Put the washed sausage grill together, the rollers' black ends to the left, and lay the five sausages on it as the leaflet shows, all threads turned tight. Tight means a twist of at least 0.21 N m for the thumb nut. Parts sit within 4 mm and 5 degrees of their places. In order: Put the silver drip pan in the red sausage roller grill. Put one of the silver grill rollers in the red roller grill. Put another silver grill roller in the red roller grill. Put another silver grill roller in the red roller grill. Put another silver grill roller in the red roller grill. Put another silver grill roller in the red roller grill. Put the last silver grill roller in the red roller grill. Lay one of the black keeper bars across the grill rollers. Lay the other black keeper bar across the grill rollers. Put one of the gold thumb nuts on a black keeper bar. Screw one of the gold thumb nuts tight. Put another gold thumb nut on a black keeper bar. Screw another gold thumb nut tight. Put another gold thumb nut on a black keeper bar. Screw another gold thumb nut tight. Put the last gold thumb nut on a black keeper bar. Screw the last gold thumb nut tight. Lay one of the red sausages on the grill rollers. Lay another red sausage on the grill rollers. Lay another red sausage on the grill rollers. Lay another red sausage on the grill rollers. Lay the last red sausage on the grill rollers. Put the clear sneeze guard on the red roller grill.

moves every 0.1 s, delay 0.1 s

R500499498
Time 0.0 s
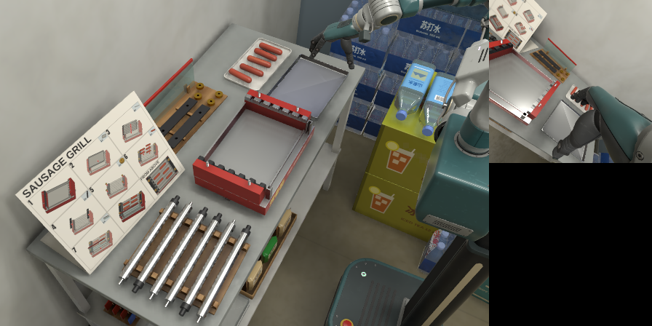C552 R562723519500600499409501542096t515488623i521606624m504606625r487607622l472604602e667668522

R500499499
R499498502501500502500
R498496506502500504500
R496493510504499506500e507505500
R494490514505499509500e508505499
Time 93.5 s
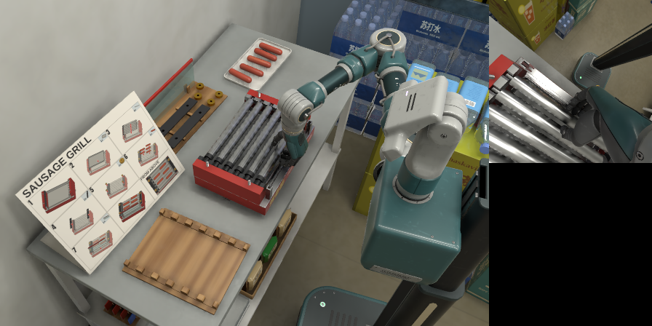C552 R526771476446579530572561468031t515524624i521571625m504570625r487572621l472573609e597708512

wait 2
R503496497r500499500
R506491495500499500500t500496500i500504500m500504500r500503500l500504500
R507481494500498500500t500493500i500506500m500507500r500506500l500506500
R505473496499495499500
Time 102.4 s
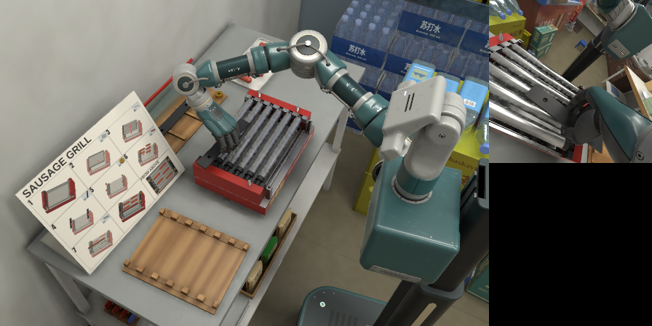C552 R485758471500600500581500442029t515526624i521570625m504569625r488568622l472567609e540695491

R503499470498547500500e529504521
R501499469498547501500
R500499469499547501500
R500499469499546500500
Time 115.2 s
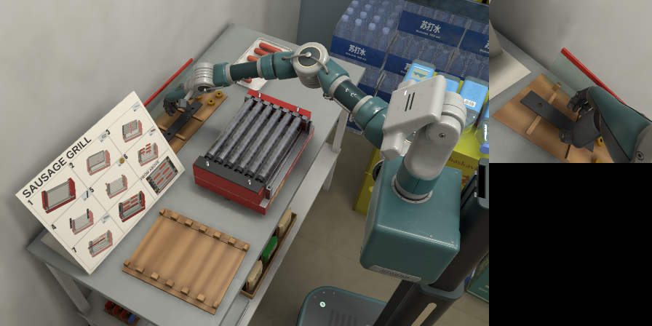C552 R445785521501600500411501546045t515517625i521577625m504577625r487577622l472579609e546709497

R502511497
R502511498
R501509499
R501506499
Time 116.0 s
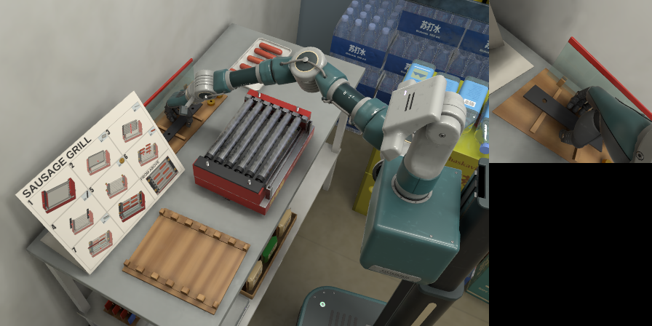C552 R446791520501600500411501546045t515517625i521577625m504577625r487577622l472579609e545712496

Rt500503500i500497500m500497500r500497500l500496500
Rt500509500i500492500m500491500r500491500l500494500
Rt500502500i500497500m500498500r500494500
Rt501507499i500497500m500498500r500495500l501495500
Rt500502500i500498500m500497500r500498500
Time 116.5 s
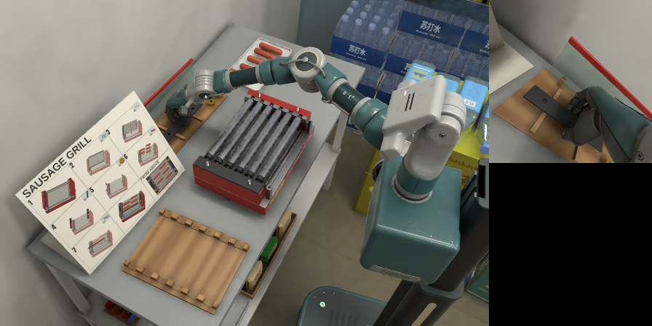C552 R445791520501600500411501546035t515522625i521572625m504572626r487570622l472573609e545712496

Rt500504500i500495500m500495500r500496500l500495500
Rt500499500i500497500m500495500r500496500
Rt500505499m500499499r500496500l500497500
Rt501514497i499495499m500499499r500498499
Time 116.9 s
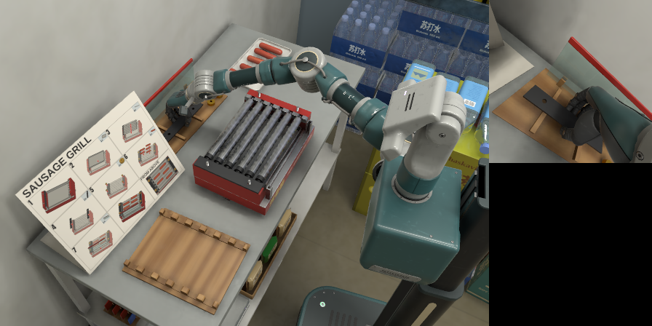C552 R445791520501600500411501546032t515522625i521570626m504568626r487567622l472568609e545712496

Rt502522494i499492497m500497498r500498499
Rt501521494i499490497r500497499
Rt501520494i500488497m500494498r500497499l500498500
hold
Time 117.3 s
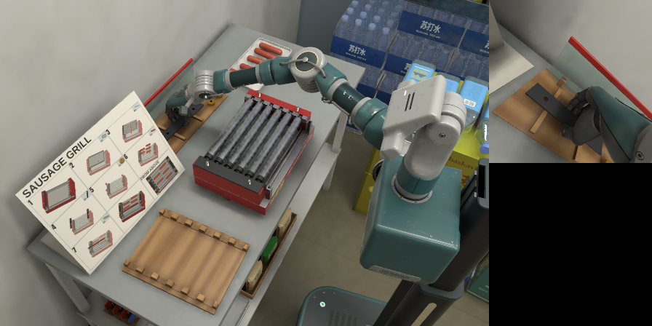C552 R445791520501600500411501546029t516526624i521571625m504569625r487567622l472566609e545712496

Rt500519495r501497499
hold
hold
R501494498
R502488498
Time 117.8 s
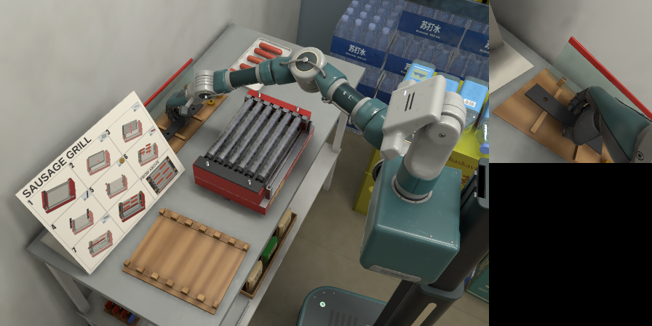C552 R445790520501600500411501546029t516526624i521570625m504569625r488567621l472565609e545712496

R506479499500503500500
R513471500499507500500e513479507
R526466500499513500500
R537464501500519500500e533475516
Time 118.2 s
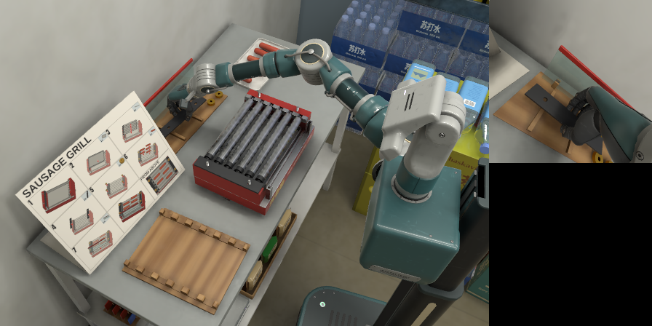C552 R448782521501600499414501551029t516526624i521570625m504569625r488567621l472565609e548707498

R545464501500523500500e539481517
R548464502500525500500
R551466502500527499500
R553469502500528499500
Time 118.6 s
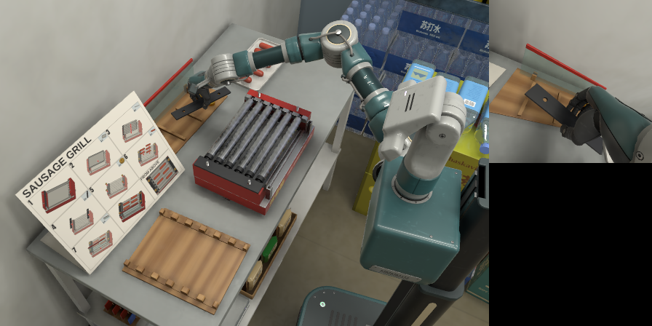C552 R466768522499600499435500576029t516526624i521570625m504569625r488567621l472565609e563698505

R555476502499529499500t499520494m500495499
R558483502499530499500e534505509
R560491503499532498500
R561495503500532498500
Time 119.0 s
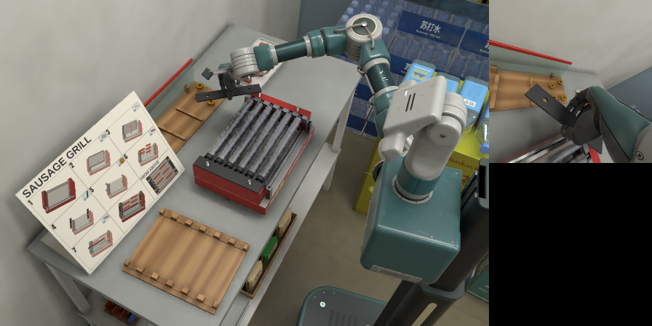C552 R488759524499600499470500595029t515526624i521570625m504569625r488568621l472565609e578695509

R560498503500532499500
R560500502500532499500
R558501502499531498500
R554502502499529498500
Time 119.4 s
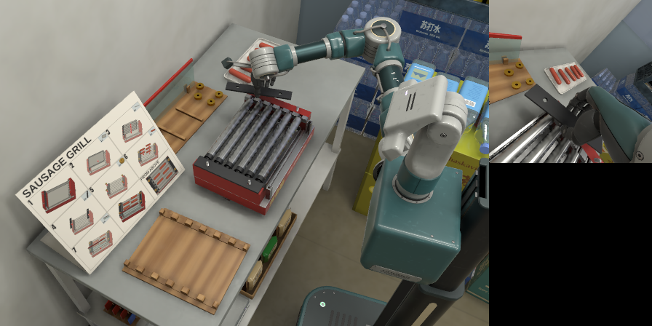C552 R512758526499600500514500599029t515526624i521570625m504569625r488568622l472565609e591699511

R541502501499522499500
R528501501500514499500
R514500500500507499500
R505500499
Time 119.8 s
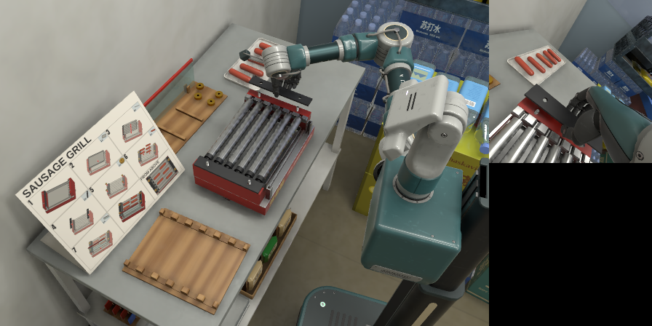C552 R527759527499600500540501592029t515526624i521570625m504569625r488568622l472565609e600703511

hold
R500499498500500499500
R501499499
R500501497
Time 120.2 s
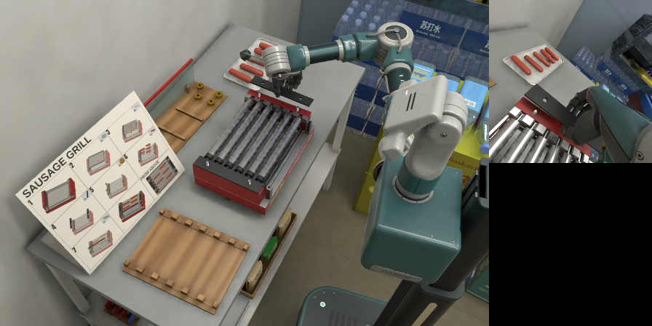C552 R527759527500600500541500591029t515526624i521570625m504569625r488568622l472565609e600703511

R498505494501499499500
R495507490501498498500
R495507490501498498500
R496506492501498499500
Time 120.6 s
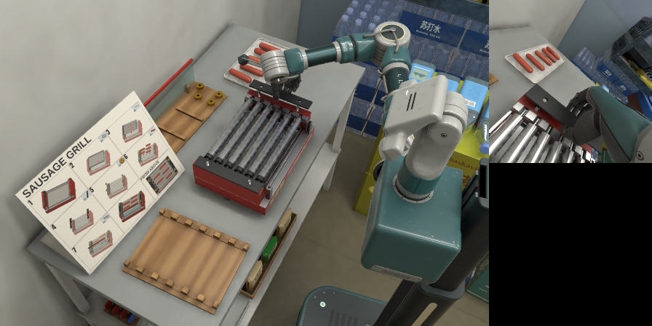C552 R526761525502600500540499592029t515526624i521570625m504569625r488568622l472565609e598703511

R499505495e498498500
R500504498e499498500
R500503498e500499500
Re500500500
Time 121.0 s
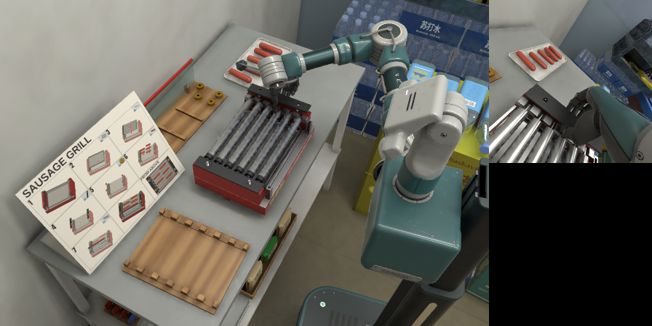C552 R525764523502600501539498592029t515526624i521570625m504569625r488568622l472565609e596702511

R500501497
R499501496
R499502495
hold
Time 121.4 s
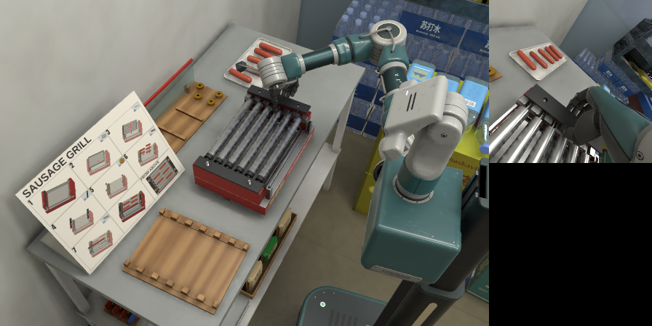C552 R525764522502600501539498592029t515526624i521570625m504569625r488568622l472565609e595702511

R501500499
R501500500
R502500501
R502500501
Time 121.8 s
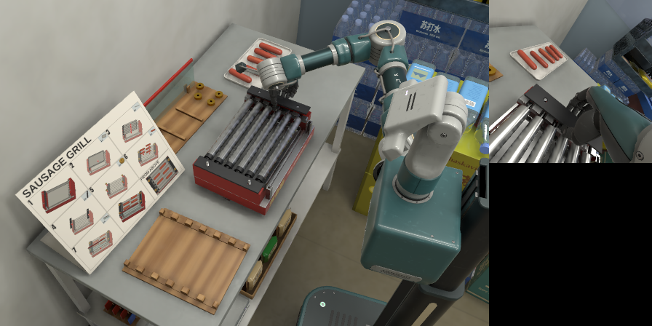C552 R525765523502600501539498592029t515526624i521570625m504569625r488568622l472565609e595702511

R501500499
R500500498
hold
hold
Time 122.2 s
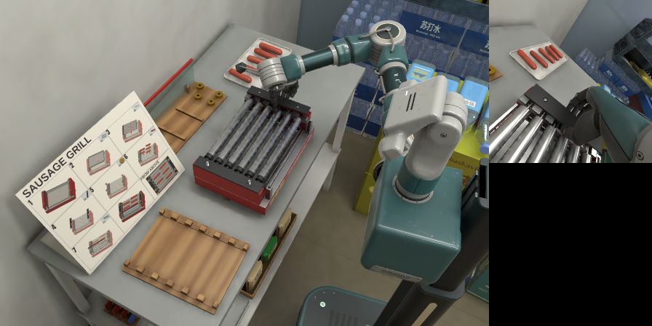C552 R525765523502600501539498592029t515526624i521570625m504569625r488568622l472565609e595702511

hold
R501500498
R501502498
R501505499
R500506499
R500505499
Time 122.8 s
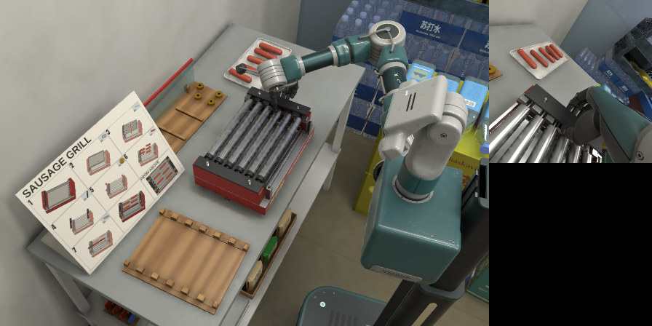C552 R525766523502600501539498592029t515526624i521570625m504569625r488568622l472565609e595702512

R500504499t500515496i500491498m501495498r500498500
R501503499t500505499i500497499m500498499r500499500
Rt500499500i500501500m500501500r500501500l500501500
Rt501499500i500501500l500502500
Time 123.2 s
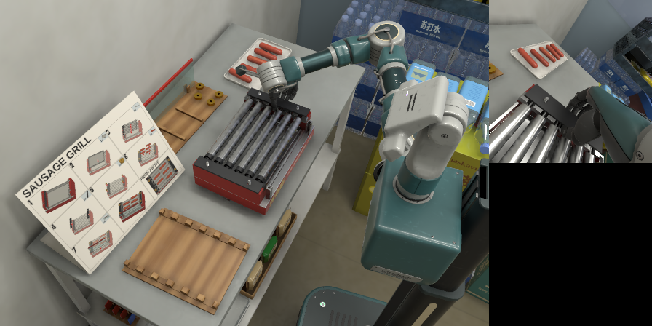C552 R525767523502600501539498592029t514526624i521570625m504570625r487568622l472565609e595703512

Rt500498500i500502500m500502500r500502500l500503500
Rt500497500i500502500m500502500r500502500l500503500
Rt501492501i500505500m500505500r500507500l500507500
Rt501491501l500510500
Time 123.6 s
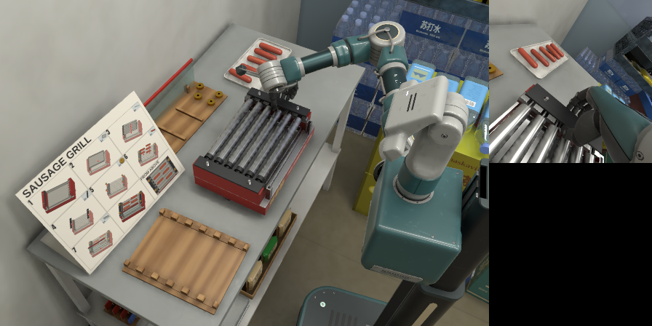C552 R525767523502600501539499592032t514525623i521573625m504572626r487571622l472568609e595703512

Rt501489501i500502500
Rt501490501i500499500
Rt501494501
hold
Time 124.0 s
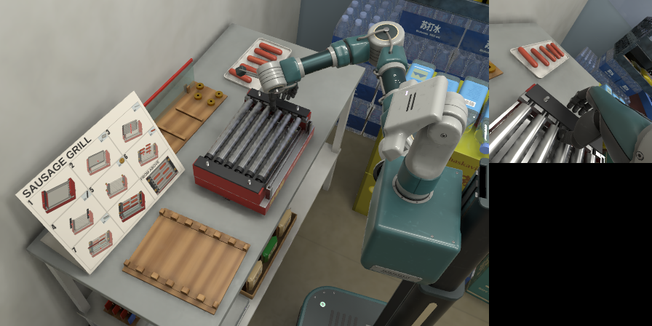C552 R525768523502600501539498592046t515516624i521577625m504576626r487577622l472578609e595703512

Rt501499500
Rt500501500
Rt500502500
Rt500503500
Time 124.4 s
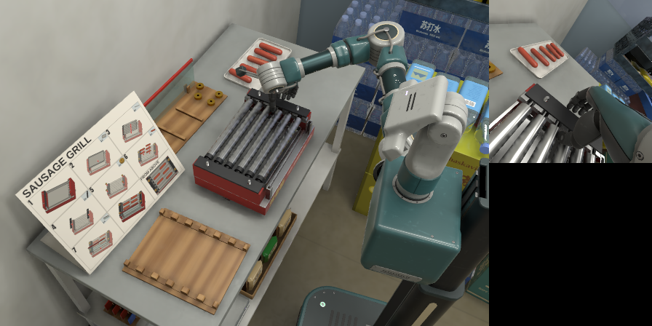C552 R525768523502600501539498592048t516513625i521576625m504576626r487577622l472578609e595703512

R500497499t500503500
R500493499t500504500
R500485499
R500477498
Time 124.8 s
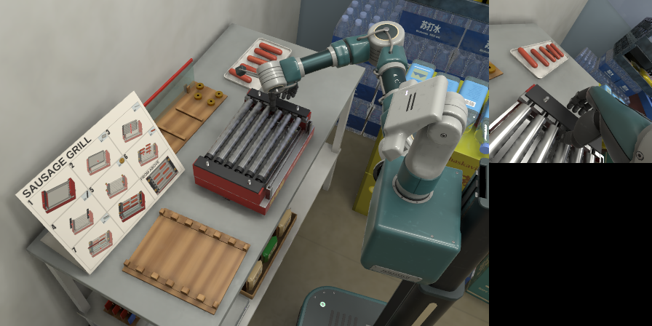C552 R525766523502600501539498592044t516517625i521576625m504576626r487577622l472578609e595702511

R500474498
R500478498
R500485498
hold
